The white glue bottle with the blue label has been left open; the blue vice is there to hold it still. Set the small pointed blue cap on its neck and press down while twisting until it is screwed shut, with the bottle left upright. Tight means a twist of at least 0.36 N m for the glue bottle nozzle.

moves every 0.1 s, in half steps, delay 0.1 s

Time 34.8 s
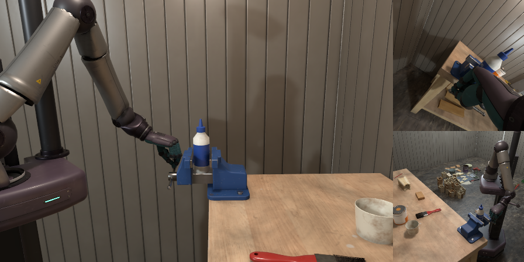C512 R480581484524597499597476496000t515543621i526551626m504548624r490541561l479540555e428464434

R496400496498500504500t500480501i500519501m501520500r500500503l500498503
R501370490499494508500t501490501i498509498m501512499l500500502
R511354485499488514500i498507498m501504499l500500502
R528348477498476520500i498503498m501501499r500499501
R541348472499466526500r500499501
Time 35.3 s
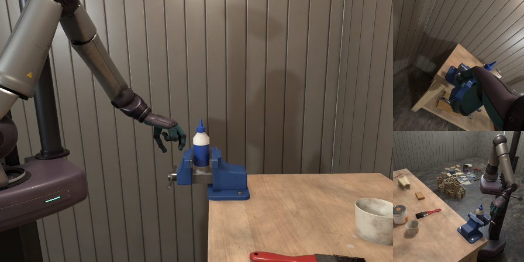C512 R480564483520598499598480498041t514518623i526572627m504575627r490541564l479539559e421455422

R551358467497454528500t500501500m501499499r500499501
R553374464497446526500r500499501
R549404467496436521500t501501501r500500501
R543436471497430512500t501501501i499499500m501499500
R540462474499424506500
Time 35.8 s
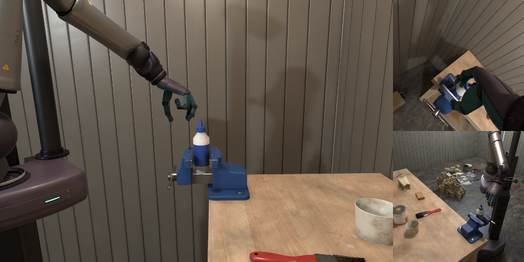C512 R487539478504600500597497522041t514519623i525575626m506574626r490540566l479539559e413448402

R538480476500422502500
R536486474502420500500
R536490476502420500500
R534488474502420500500e603554405
R534488476502420500500e611570406
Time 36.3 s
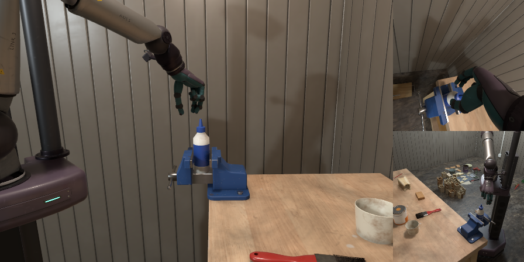C512 R495533473499600499574501567039t515520624i524574626m506574626r490540566l479539559e422451389

R534490476502420500500
R532494477502420500500
R528508479502422500500
R520524484502424500500
R511542491502434500500
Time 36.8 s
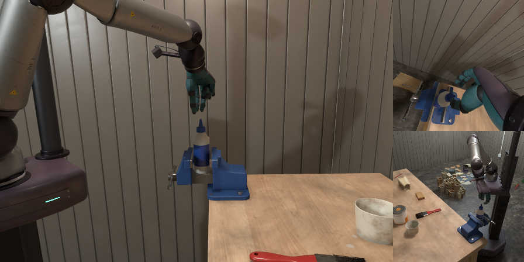C512 R502531468499600500524500597039t515520624i524574626m506574626r490540566l479539559e443465374

R504554496500446500500
R498558498500464500500
R496556500500478500500
R496546500
R496534500
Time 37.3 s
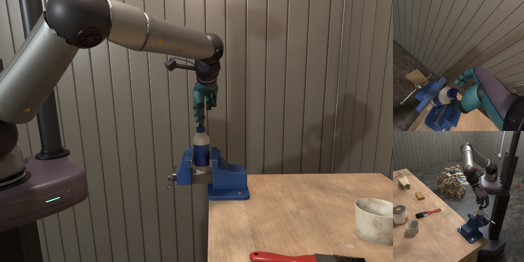C512 R504541467499600500489500599039t515520624i524574626m506574626r490540566l479539559e456479372

hold
hold
R498502500
hold
hold
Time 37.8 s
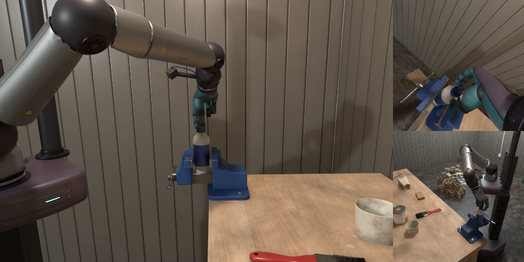C512 R504545467499600500487500599039t515520624i524574626m506574626r490540566l479539559e457481371

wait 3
R496498500
hold
hold
R496500502500500498500t500505500i500494500m500494500
R498502502
Rt500505500i500494500m500494500
Rt500504500i500493500m500494500
Rt500504500i500494500m500494500
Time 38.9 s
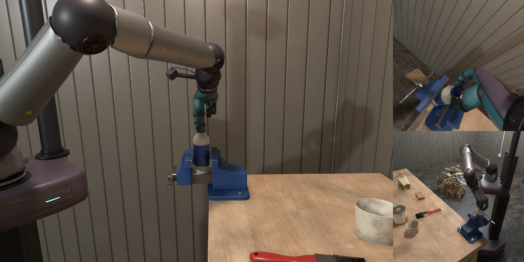C512 R504546468500600500487500599029t515524624i524568626m506568626r490540566l479539559e457481372

Rt500504500i500493500m500494500
Rt500501499i500497499m500499499
R496500498500502500500t501515496i499492497m499493497r500500499l500500499
R496500498500518500500t503529489i497486494m499487493r500500497l500500497
R496502498500538500500t504537484i497481492m499482491
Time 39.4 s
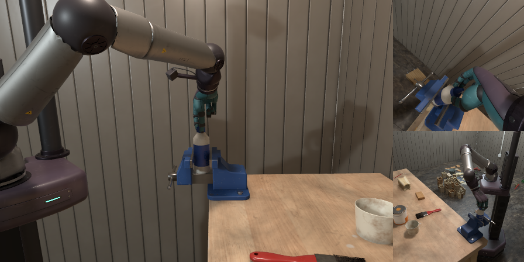C512 R504546468500600500488500599021t515527624i524562625m506563625r490540566l479539559e457481372

R496502500500566500500r500500497
R496502500500588500500i497481493r500500497l501501498
R496502500498606500500l501501498
R496504500498616500500r500500497l501501498
R496502500500616498500t506535485r500500497l500500498
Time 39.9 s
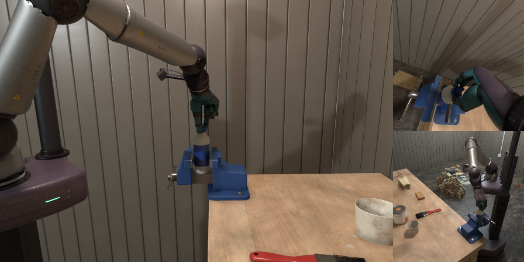C512 R504547467499600500530500595018t514529624i525561625m506562625r490540561l479540555e446468375

R496502498500610498500
R496502498500604498500r500501497l500500498
R496500498500602498500
R496500498500600498500
R496500498500606498500t508536484r499501499l500501499
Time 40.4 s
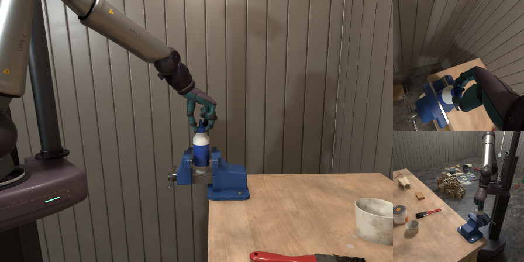C512 R504547468499600500590501544018t513528624i525561625m506563625r490541557l479540552e424452400

R494500499500612498500e477508589
R494500499498614498500
R494500501498614498500i496481492r500501499l500501499
R494500501498602498500
R494500501498590498500
